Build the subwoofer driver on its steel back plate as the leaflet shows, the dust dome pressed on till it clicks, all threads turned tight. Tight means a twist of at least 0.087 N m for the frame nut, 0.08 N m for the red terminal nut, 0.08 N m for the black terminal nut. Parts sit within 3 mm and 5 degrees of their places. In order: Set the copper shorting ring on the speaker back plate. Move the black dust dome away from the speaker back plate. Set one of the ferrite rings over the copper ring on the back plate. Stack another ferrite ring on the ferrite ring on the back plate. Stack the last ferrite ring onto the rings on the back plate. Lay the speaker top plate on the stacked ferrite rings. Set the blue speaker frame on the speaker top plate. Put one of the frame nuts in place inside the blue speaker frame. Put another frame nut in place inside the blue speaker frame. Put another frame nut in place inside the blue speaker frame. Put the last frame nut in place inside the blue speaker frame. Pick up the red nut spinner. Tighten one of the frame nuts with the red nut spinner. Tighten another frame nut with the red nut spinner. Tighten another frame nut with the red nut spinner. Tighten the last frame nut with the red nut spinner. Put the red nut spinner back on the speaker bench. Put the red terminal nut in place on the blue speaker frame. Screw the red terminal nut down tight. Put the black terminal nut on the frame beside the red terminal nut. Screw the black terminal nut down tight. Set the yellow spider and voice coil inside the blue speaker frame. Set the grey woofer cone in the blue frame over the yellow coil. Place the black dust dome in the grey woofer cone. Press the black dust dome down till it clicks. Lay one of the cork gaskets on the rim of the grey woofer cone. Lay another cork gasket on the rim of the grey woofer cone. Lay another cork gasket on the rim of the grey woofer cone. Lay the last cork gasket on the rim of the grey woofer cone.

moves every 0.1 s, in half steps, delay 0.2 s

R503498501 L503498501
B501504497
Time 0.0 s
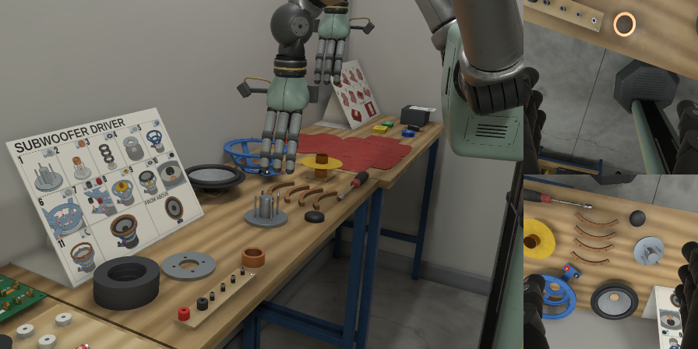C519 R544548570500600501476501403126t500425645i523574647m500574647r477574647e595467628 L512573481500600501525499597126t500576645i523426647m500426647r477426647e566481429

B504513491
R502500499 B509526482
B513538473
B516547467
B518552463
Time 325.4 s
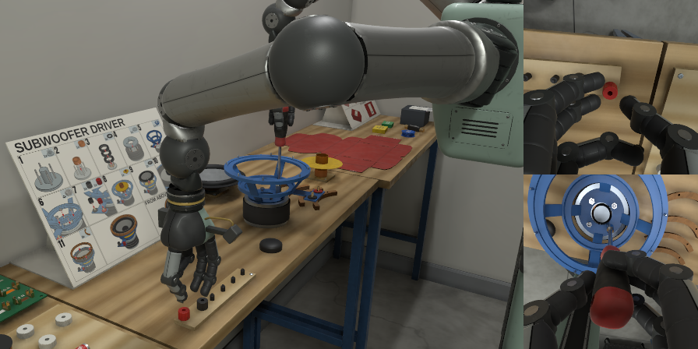C519 R513574549506600500516499599026t500478645i523503641m500522645r477504644e574471580 L472620434500600500453500412018t500518645i523485647m500483646r477520608e516520383

R501502504500558500500
R501502504500566500500
R503500503500562500500
R505500503500538500500
R504500501500514500500
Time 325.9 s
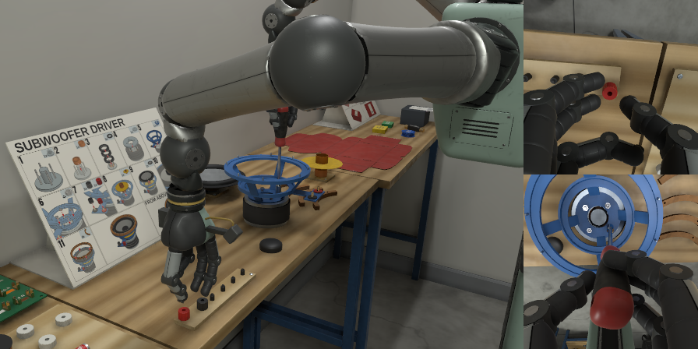C519 R513574549506600498553499585026t500478645i523502641m500522645r477504644e574475585 L472620434500600500453500412018t500518645i523485647m500483646r477520608e516520383

hold
hold
hold
hold
R503500503500528500500
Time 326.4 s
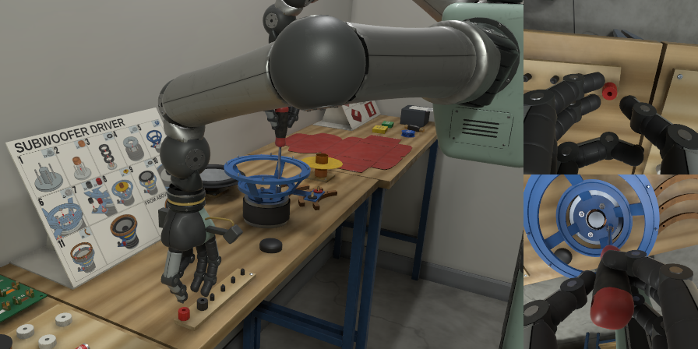C519 R513574549506600497563499578026t500478645i523502641m500522645r477504644e574475585 L472620434500600500453500412018t500518645i523485647m500483646r477520608e516520383

R503500503500558500500
R503500503500568500500
R503500503500564500500
R503500503500540500500
hold
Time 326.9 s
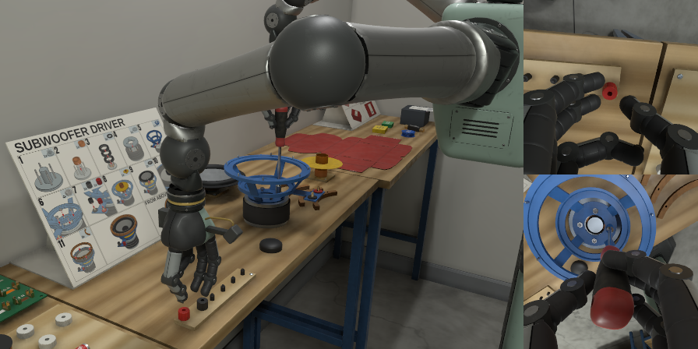C519 R513574549504600495591499542026t500478645i523502641m500521645r477504644e574479590 L472620434500600500453500412018t500518645i523485647m500483646r477520608e516520383

hold
R504500501500530500500e499504503
R505500503500560500500
R506500504500568500500
R506500504500562500500
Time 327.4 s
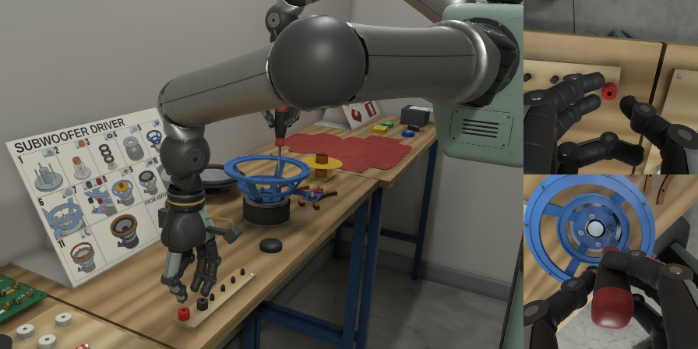C519 R513574549502600494599499515025t500478645i523502641m500521645r477504644e574480592 L472620434500600500453500412018t500518645i523485647m500483646r477520608e516520383

R504500501500538500500
R502500499500516500500
hold
hold
hold
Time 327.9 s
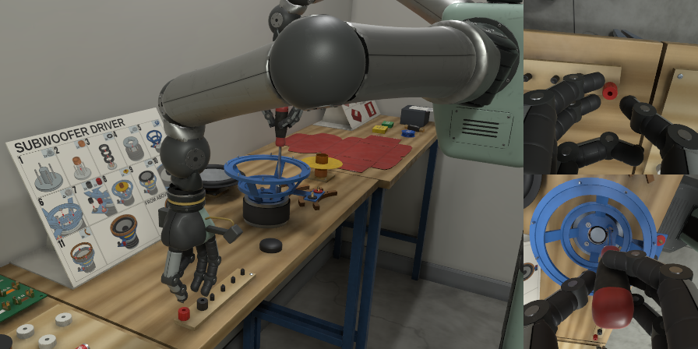C519 R513574549500600493599499485025t500479645i523502641m500521645r477504644e574483595 L472620434500600500453500412018t500518645i523485647m500483646r477520608e516520383

R505500503500530500500
R505500503500560500500
R506500504500568500500
R505500503500562500500i500497500e501502502
R504498501500540500500r500498499e502488493
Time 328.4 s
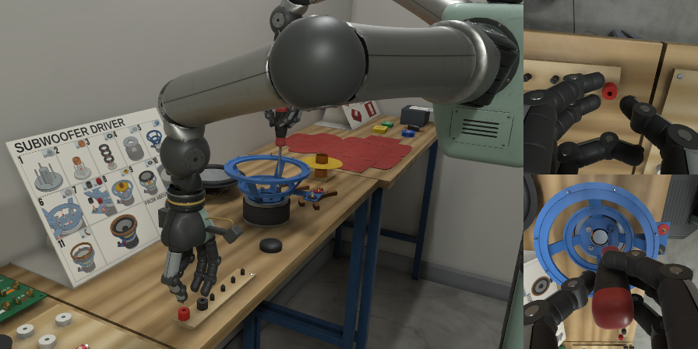C519 R513574550498600494588499453025t500479645i523502641m500521645r477503643e575485597 L472620434500600500453500412018t500518645i523485647m500483646r477520608e516520383

R504498499500516500500i500497500r500497498
Ri500497500m500491498e499494492
Ri500498501
Ri500499501
hold
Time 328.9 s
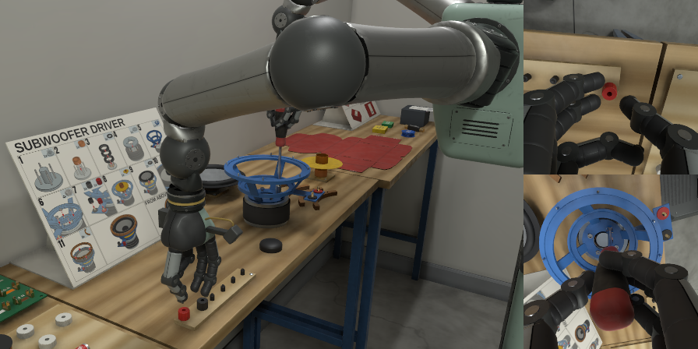C519 R513574550497600494578499438025t500479645i523499641m500521646r477504643e576483596 L472620434500600500453500412018t500518645i523485647m500483646r477520608e516521383

R503500503500506500500
R503500503500530500500
R504502501500556500500
R504502501500568500500
R507502502500566500500e498502501
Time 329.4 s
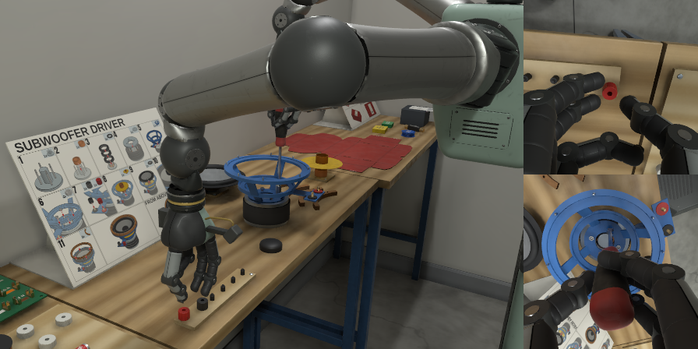C519 R513574550496600495564498423025t500478645i523498641m500521646r477504643e575484597 L472620434500600500453500412018t500518645i523485647m500483646r477520608e516521383

R504502501500542500500e500490494
R504502501500516500500
Re498496494
R503502503
hold
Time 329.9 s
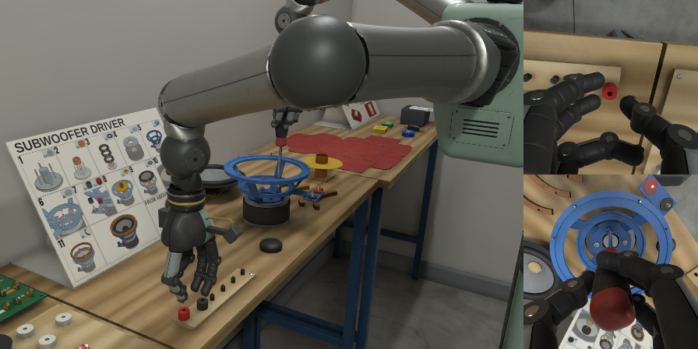C519 R514574550495600496537498407025t500478645i523497641m500521646r477505644e576483597 L472620434500600500453500412018t500518645i523485647m500483646r477520608e516520383

hold
R504502501500530500500
R504502501500560500500
R504502501500570500500i500504501m500494498e493508498
R504502501500566500500i500504500r500496498e498490488
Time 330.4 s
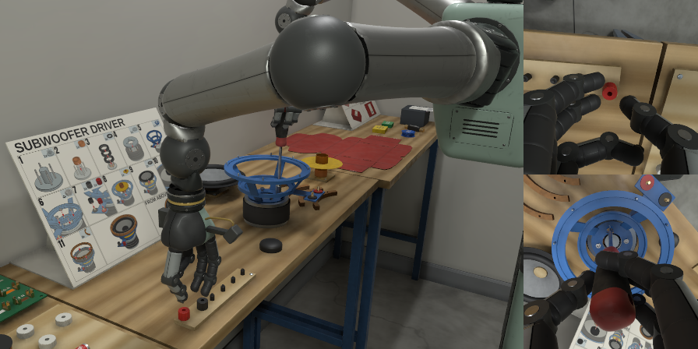C519 R514574550494600497517498401026t500478645i523496640m500522646r477505644e575484597 L472620434500600500453500412018t500518645i523485647m500483646r477520608e516520383

R504500501500542500500i500504500
Ri500504501m500490498r499497498
Ri500506503r499498499
Rt500507498i500507504m501491498
hold
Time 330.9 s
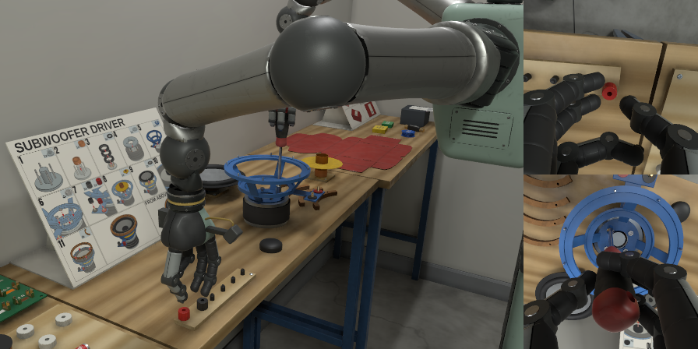C519 R514575550494600499486498401029t500479645i523498640m500526646r477505643e576483596 L472620434500600500453500412018t500518645i523485647m500483646r477520608e516520383

R504500501
R504500501500506500500
R504500501502532499500
R504500501502558499500e490502491
R504500499501568502500e494488483
R504500499501564502500
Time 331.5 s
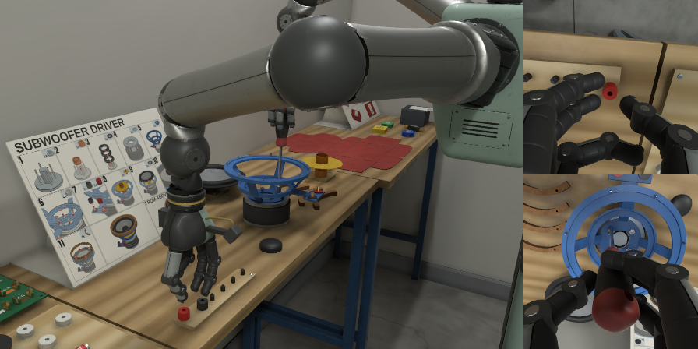C519 R514575550494600501464499407029t500479645i523500641m500525646r477507644e575483595 L472620434500600500453500412018t500518645i523485647m500483646r477520608e516520383

R504498499500540500500
Ri500498499m500493498
R503498501500504500500i500497499
Ri500496498
hold
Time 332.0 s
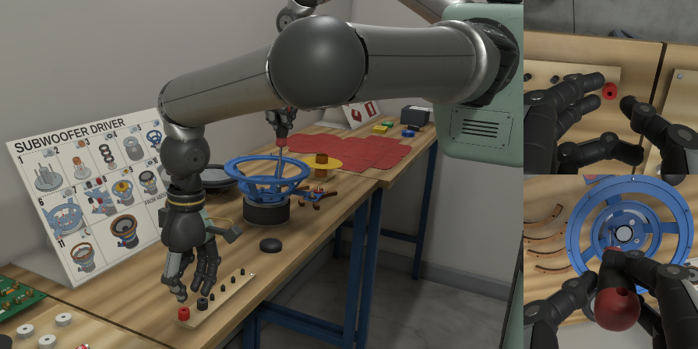C519 R514575549495600502437499422029t500479645i523501642m500526647r477503643e574482594 L472620434500600500453500412018t500518645i523485647m500483646r477520608e516520383

hold
R503480501500488500500e506486494
R503466501500472500500e515476493
R502472499498438501500e515476495
R501490497498406501500
R496496495501390502500
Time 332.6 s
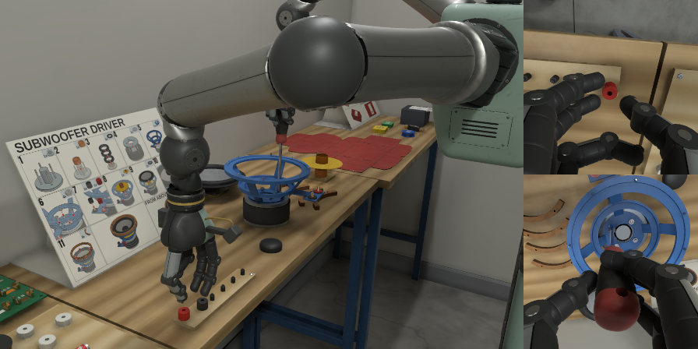C519 R514571549494600502451499413029t500479645i523500641m500526647r477503643e577478593 L472620434500600500453500412018t500518645i523485647m500483646r477520608e516520383

R493498492501388502500e501484483
R491498486500388500500e496482476
R492496482498386501500e492482471
R491498480498386501500e490484465
R491498480501390502500e488484458
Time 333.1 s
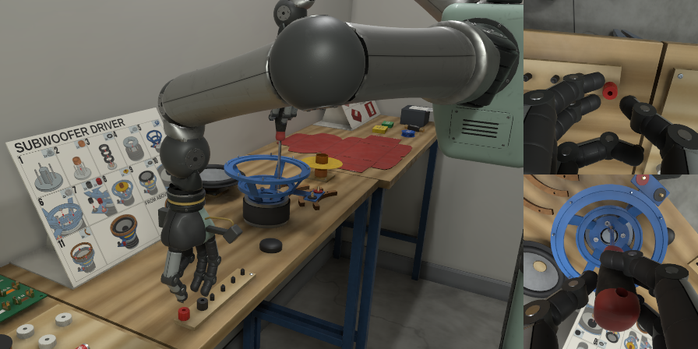C519 R512570546496600495550498414029t500479645i523500641m500526647r477503643e577473588 L472620434500600500453500412018t500518645i523485647m500483646r477520608e516520383

R491498480501388502500e488484453
R492496482499390503500e487482449
R492496484499388503500
R495496485501388502500
R498498488501388502500
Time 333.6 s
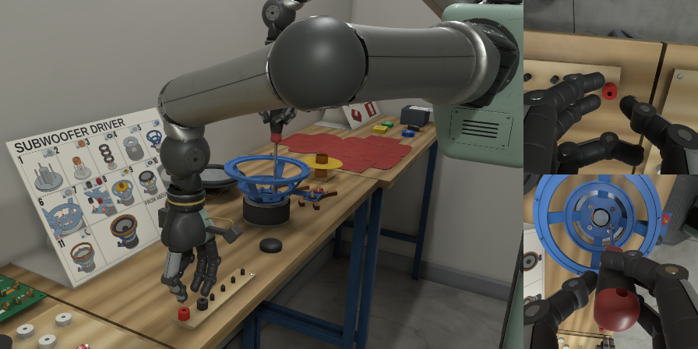C519 R509570541502600493600498502029t500479645i523500641m500526647r477503643e575468576 L472620434500600500453500412018t500518645i523485647m500483646r477520608e516520383

R501498489501390502500
R503496495501388502500
R504496499500386500500e491500473
R506498498500388500500e485514494
R506500498500388500500e490510495
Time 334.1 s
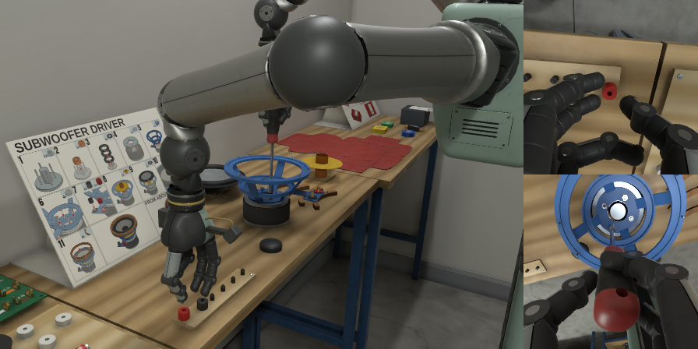C519 R508570538506600499547499588029t500479645i523500641m500526647r477503643e574464564 L472620434500600500453500412018t500518645i523485647m500483646r477520608e516520383

R504498501500388500500e497500486
R506496500501386502500
R508498499501390502500
R506496500500398500500
R504498501500436500500
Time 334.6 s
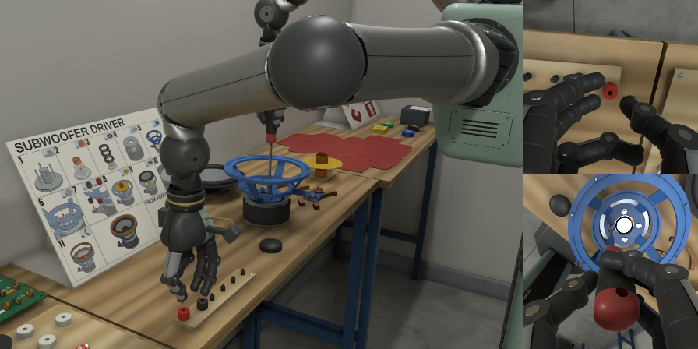C519 R508570538504600504445499583029t500479645i523500641m500526647r477503643e575462560 L472620434500600500453500412018t500518645i523485647m500483646r477520608e516520383

R503498501500476500500
hold
hold
hold
hold
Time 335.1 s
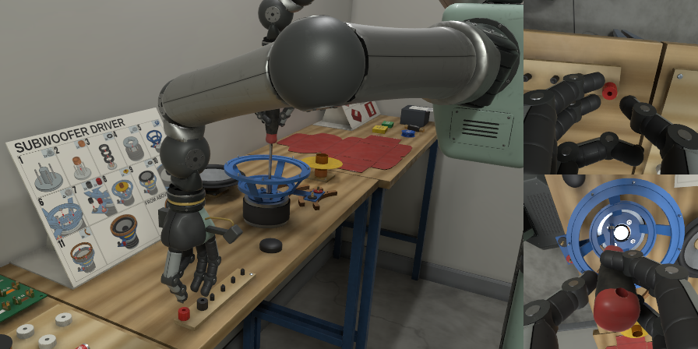C519 R509570538503600506417499555029t500479645i523500641m500526647r477503643e576460557 L472620434500600500453500412018t500518645i523485647m500483646r477520608e516520383

R508506504497500499500
R511514507
R508512506
R505504503500508500500
R502504499499546498500
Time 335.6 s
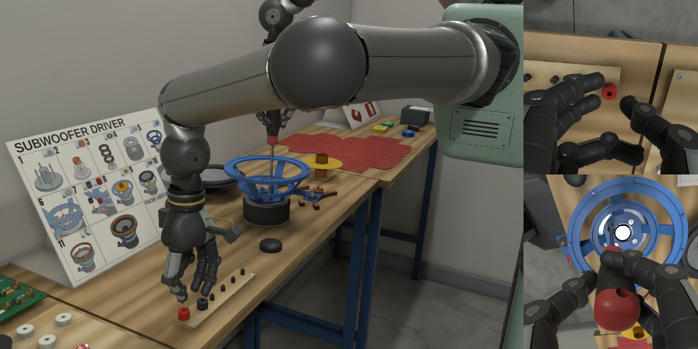C519 R510572539503600505417500555029t500479645i523500641m500526647r477503643e576461558 L472620434500600500453500412018t500518645i523485647m500483646r477520608e516520383

R500506500499588498500
R501504502500608500500
R501504504500612500500
R503504503500612500500
R501504504500612500500
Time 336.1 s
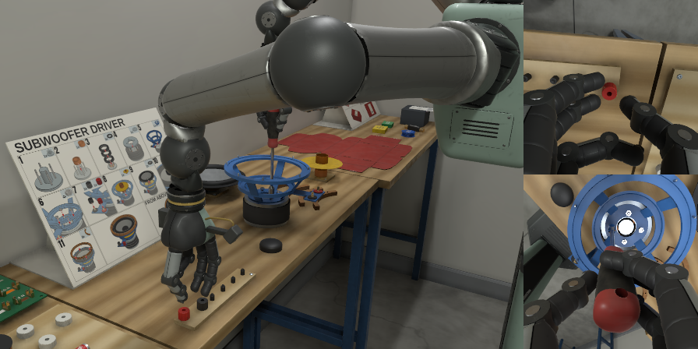C519 R509573538506600501468501595029t500479644i523500641m500526646r477503643e572467567 L472620434500600500453500412018t500518645i523485647m500483646r477520608e516520383

R501504504499612498500
R503504503499610498500
R503504503499610498500
R505504503502610499500
R506504504502610499500e493528530
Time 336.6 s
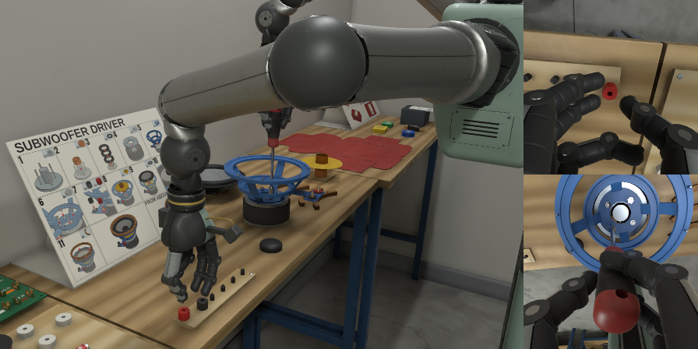C519 R508573539504600495567501574029t500480644i523500641m500526646r477503643e570475579 L472620434500600500453500412018t500518645i523485647m500483646r477520608e516520383

R506504504499610498500
R506506504499612498500
R506506504500610500500e494526521
R507506502502614499500
R507504502501612497500
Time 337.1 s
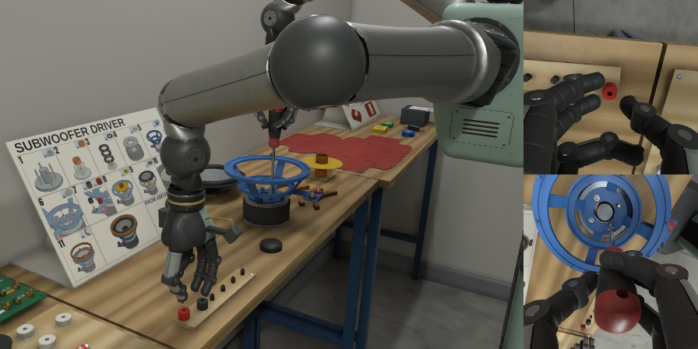C519 R508573539498600494598500478029t500480644i523499641m500526646r477503643e570482588 L472620434500600500453500412018t500518645i523485647m500483646r477520608e516520383

R507504502500610500500e496506499
R506504500500610500500e499494492
R506504500500610500500e497492486
R506504500500610500500e493492479
R506504498500612500500e491494480
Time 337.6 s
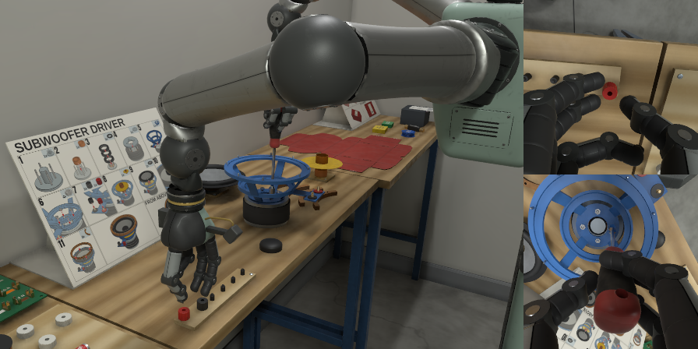C519 R509573540494600498529500404029t500480644i523499641m500526646r477503643e570483588 L472620434500600500453500412018t500518645i523485647m500483646r477520608e516520383

R506504498500612500500e492492475
R504504499500612500500e491490473
R506504498500610500500e489496474
R506504498500612500500e489496474
R504504499500612500500e486502477
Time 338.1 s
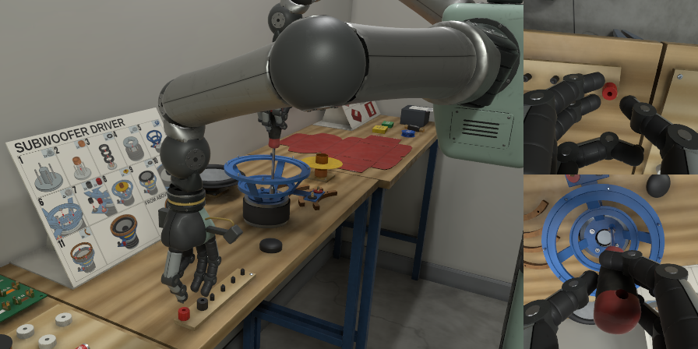C519 R510573539496600504431500428029t500480644i523499641m500526646r477503643e569480583 L472620434500600500453500412018t500518645i523485647m500483646r477520608e516520383

R502504499499612498500
R502502499499604498500
R502496499502566499500
R504490501502516499500
R506490500500456500500
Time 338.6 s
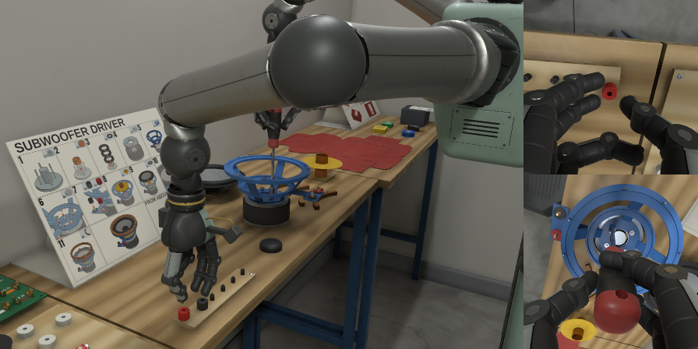C519 R510573539502600505402501518029t500480644i523499641m500526646r477503643e565483581 L472620434500600500453500412018t500518645i523485647m500483646r477520608e516520383

R507492502499410503500
R505496503499392503500
R503496503500390500500e513478496
R501498504500388500500
R499498504500388500500e516478497
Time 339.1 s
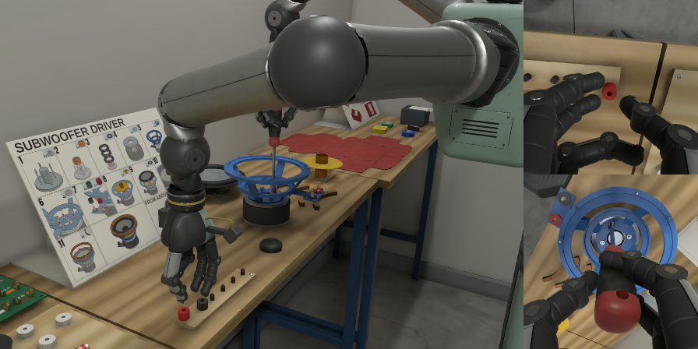C519 R510572539498600505410500457029t500480644i523499641m500526646r477503643e569478581 L472620434500600500453500412018t500518645i523485647m500483646r477520608e516520383

R501498504498392501500
R503498503498390501500e516480497
R501496502501388502500
R501496502501390502500
R500498500500390500500e508482487
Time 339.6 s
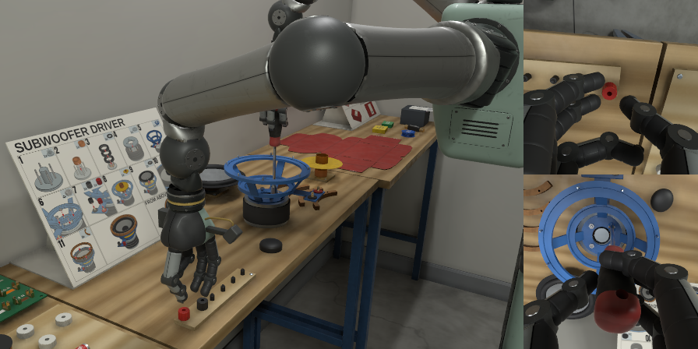C519 R509572540494600500493500400029t500480644i523499641m500526646r477503643e574472581 L472620434500600500453500412018t500518645i523485647m500483646r477520608e516520383

R498498501498388501500
R500498500498388501500
R500498500501388502500e503482472
R500496500501388502500
R501496497501392502500
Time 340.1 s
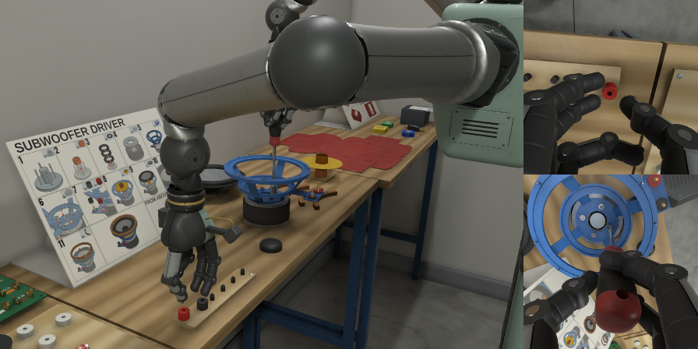C519 R509572540497600494584500445029t500480644i523499641m500526646r477503643e576467576 L472620434500600500453500412018t500518645i523485647m500483646r477520608e516520383

R501498497501388502500
R503498497500388500500
R504496499500390500500e490502478
R504498499498388501500e487512494
R504500499498388501500e484514497
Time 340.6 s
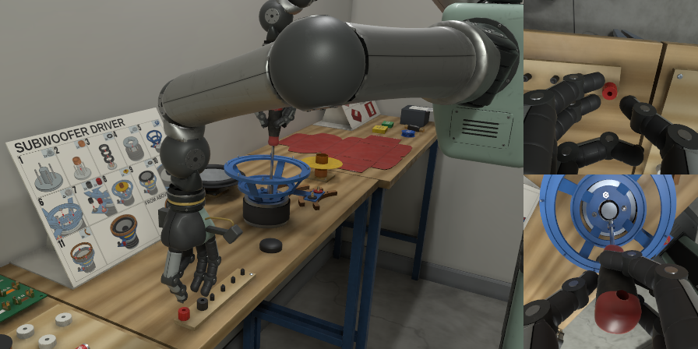C519 R508572539503600495589500545029t500480644i523499641m500526646r477503643e576464568 L472620434500600500453500412018t500518645i523485647m500483646r477520608e516520383

R506498498501390502500e485510492
R506498498501390502500e489506487
R506498498500390500500e492504482
R506496500500388500500e496498480
R506496500501388502500
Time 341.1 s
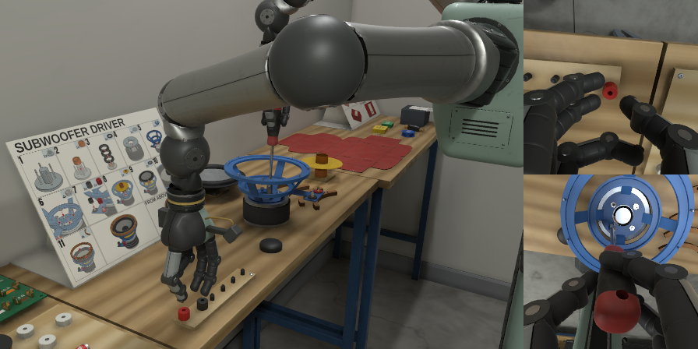C519 R509572538506600499505501600029t500480644i523499641m500526646r477503643e573466566 L472620434500600500453500412018t500518645i523485647m500483646r477520608e516520383

R506498500501390502500
R507498502500398500500
R505498503500436500500
hold
R503498501498496501500
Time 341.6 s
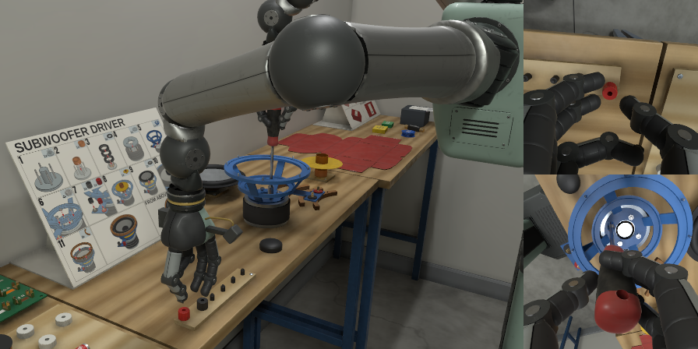C519 R510572538504600505419501559029t500480644i523499641m500526646r477503643e576461558 L472620434500600500453500412018t500518645i523485647m500483646r477520608e516520383

hold
hold
hold
R504500501504500499500
R504502501507500496500
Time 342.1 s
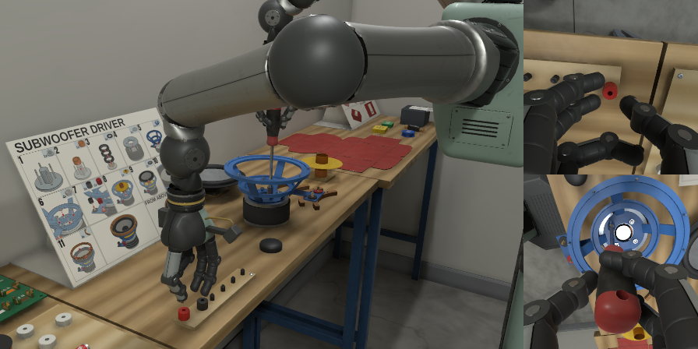C519 R510572539504600504417501555029t500480644i523499641m500526646r477503643e576461558 L472620434500600500453500412018t500518645i523485647m500483646r477520608e516520383

R502502499
R502502499502508499500
R503504501500548500500
R501506502500588500500e473536545
R499504504500608500500
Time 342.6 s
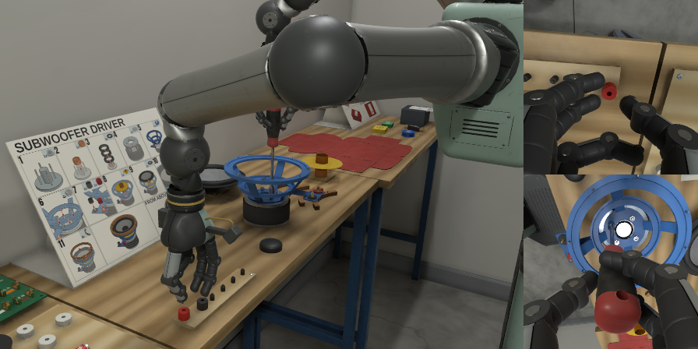C519 R510573538506600507421501561029t500480644i523499641m500526646r477503643e574463557 L472620434500600500453500412018t500518645i523485647m500483646r477520608e516520383

R500502506500612500500
R501502504500610500500
R503502503499610498500
R503504503499612498500
R502504506500614500500
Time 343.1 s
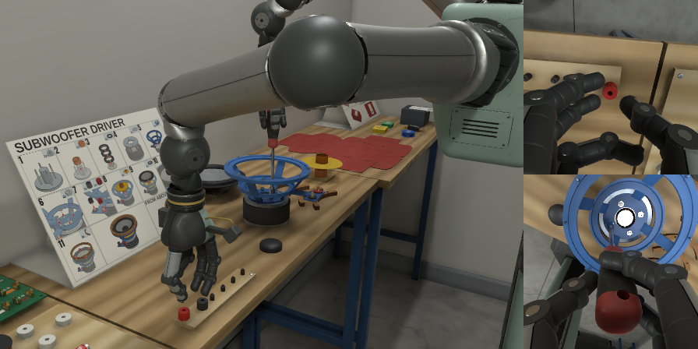C519 R509574539509600498509501600029t500480644i523499641m500526646r477503643e570472572 L472620434500600500453500412018t500518645i523485647m500483646r477520608e516520383

R504504507502610499500
R504504507501612497500
R506504504499608498500
R506504504500608500500e503526535
R508504504502606499500i500502501
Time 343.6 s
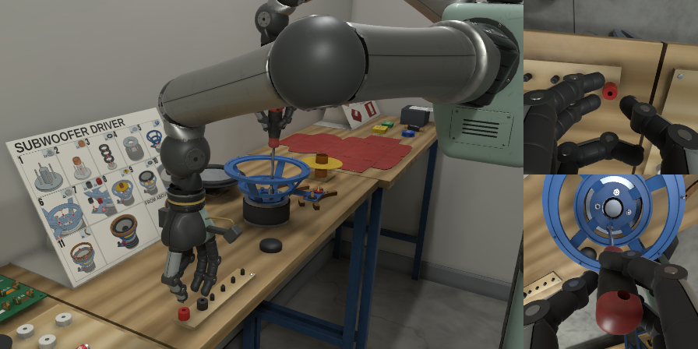C519 R508573540504599491592500540029t500480644i523499641m500526646r477503643e570481586 L472620434500600500453500412018t500518645i523485647m500483646r477520608e516520383

R509504501500610500500i500504502e501522523
R507504502500610500500i500506503e498522520
R507504502500610500500i500506503
R507504502500610500500e491518505
R508504499500612500500i500502501e494496489
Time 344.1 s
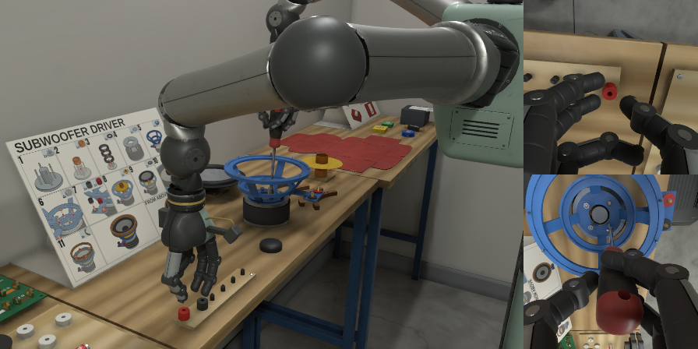C519 R509573540494599492581500442029t500480644i523502642m500527646r477503643e571486593 L472620434500600500453500412018t500518645i523485647m500483646r477520608e516520383

R508504497502610499500e494484477
R508504497502610499500e494478468
R505504496500612500500e494476464
R505504496500610500500e490480463
R504504499500612500500e487484460
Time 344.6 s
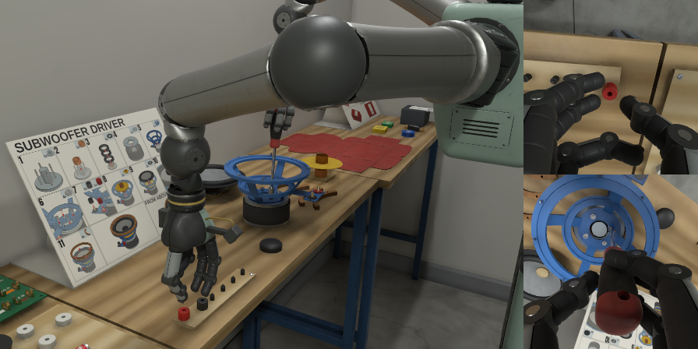C519 R510574540490600501489500401029t500480644i523504643m500527646r477503643e570482588 L472620434500600500453500412018t500518645i523485647m500483646r477520608e516520383

R503502497500612500500e488484458
R503502497502612499500e485494461
R503502497502610499500e483498463
R501504497500610500500e482506472
R501502497500604500500
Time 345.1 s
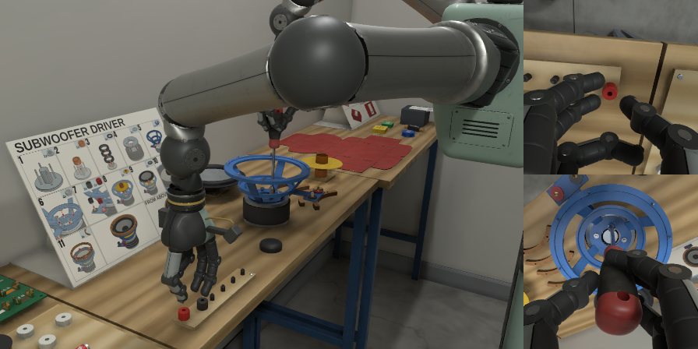C519 R510574539496600509408500461029t500480644i523504643m500527646r477503643e567478579 L472620434500600500453500412018t500518645i523485647m500483646r477520608e516520383

R502496499500570500500e482526496
R504490501500520500500
R504490501500462500500
R507492502500414500500
R507496502500392500500e518474502
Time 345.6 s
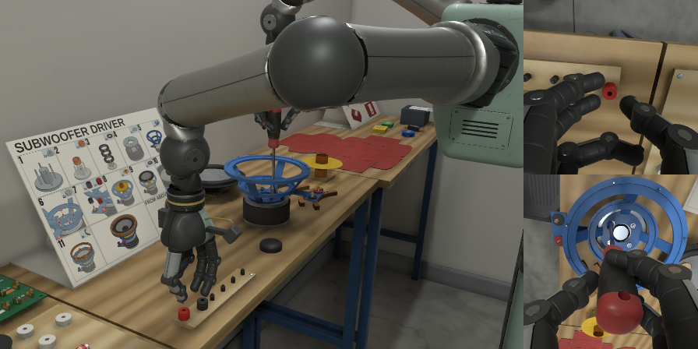C519 R510573539502600509401500516029t500480644i523504643m500527646r477503643e566481578 L472621434500600500453500412018t500518645i523485647m500483646r477520608e516520383

R506496504501388502500
R504496505499388503500e522476509
R502498506498390501500
R500498506500388500500
R502498506500388500500e518482504
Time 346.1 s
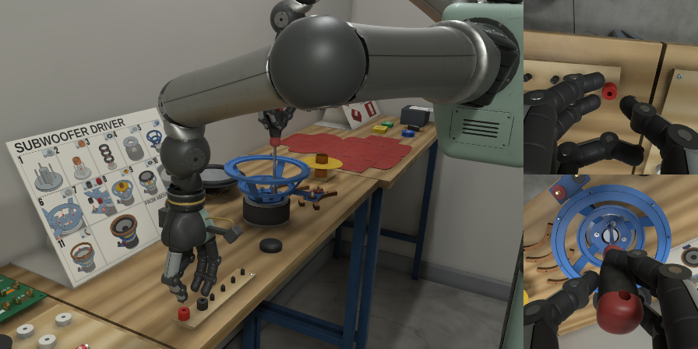C519 R510572539493600506434500425029t500480644i523504644m500527646r477503643e572474581 L472620434500600500453500412018t500518645i523485647m500483646r477520608e516520383

R501498504500390500500
R501496502501390502500
R499498503499390503500e511486494
R499498503500390500500
R499496503500388500500
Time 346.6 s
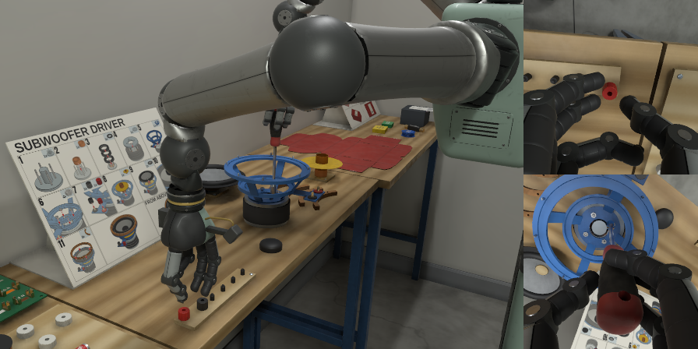C519 R510572540490599497532500405029t500480644i523504644m500527646r477503643e577469582 L472620434500600500453500412018t500518645i523485647m500483646r477520608e516520383

R500498500500390500500
R499498498499390503500e495486468
R499498498499388503500
R499496498501388502500
R501496497501388502500
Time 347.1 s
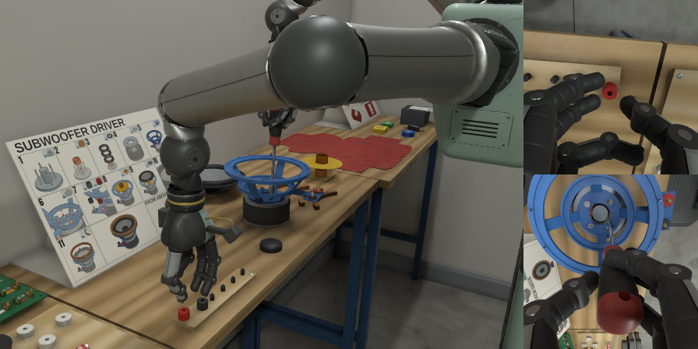C519 R509572540498599490598500481029t500480644i523504644m500527646r477503643e577465575 L472620434500600500453500412018t500518645i523485647m500483646r477520608e516520383

R501496497501388502500e485504467
R503498497500388500500e480514479
R503500497500388500500e479514482
R504498499501390502500e480514484
R506498498501390502500e483514487
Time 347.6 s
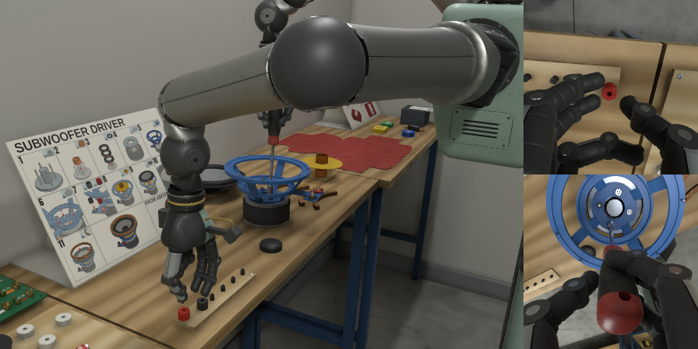C519 R509572539508599493564500577029t500480644i523504644m500527646r477503643e574466567 L472620434500600500453500412018t500518645i523485647m500483646r477520608e516520383

R507498496500390500500e487508479
R508496497500390500500e491500473
R508496497501388502500e501488466
R506498500501390502500e511480456
R507496502500396500500
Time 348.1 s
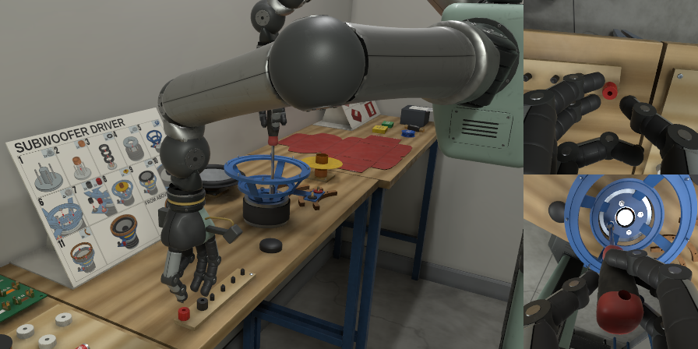C519 R509572538509600503465501594029t500480644i523504644m500527646r477503643e572465562 L472620434500600500453500412018t500518645i523485647m500483646r477520608e516520383

R506498500500432500500
R504498501
R503498503500496500500
hold
hold
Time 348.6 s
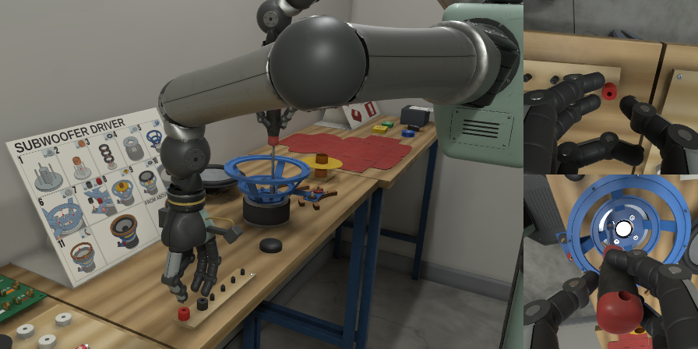C519 R510572538506600508417500556029t500480644i523504644m500527646r477503643e575462556 L472620434500600500453500412018t500518645i523485647m500483646r477520608e516520383

R504504499
R504508499501500502500
R502506499
R503504501501508502500
R503504501501548502500
